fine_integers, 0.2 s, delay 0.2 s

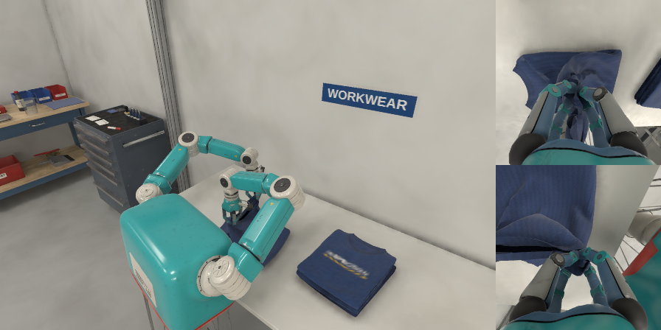R 304 59 183, 0 1 -100, -89 45 0, 2, tips 0 -5 124, 7 0 123, 0 10 124, -13 0 123. L 496 125 183, 6 -13 -99, 89 -44 11, 6, tips 0 5 123, 11 0 123, 0 -15 120, -6 0 123. Base. Camera -278 -790 1014, 55 69 -48, 77 -64 -4
30423,5908,18282,-16498,26666,130,186,0,-490,12367,731,0,12289,0,1036,12442,-1288,0,12264,49640,12550,18316,25486,15851,-323,628,0,513,12302,1109,0,12310,0,-1456,12042,-582,0,12261,0,0,0

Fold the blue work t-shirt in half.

30645,4078,18348,-15541,27284,80,0,0,1941,10493,-2259,0,9702,0,-2612,9474,1862,0,9837,50401,9419,18385,26067,14941,-439,0,0,-1808,10562,-2196,0,9707,0,1154,10268,2362,0,9718,134,-391,713
